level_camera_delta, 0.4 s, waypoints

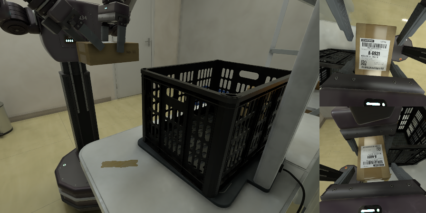R -205 32 519, 51 71 48, 68 0 -73, 110. L -154 44 566, -9 99 -9, -68 0 73, 91. Camera 417, 1 41 91, 100 -3 0

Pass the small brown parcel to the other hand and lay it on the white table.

R525525523500500500494 L500499500500500500498
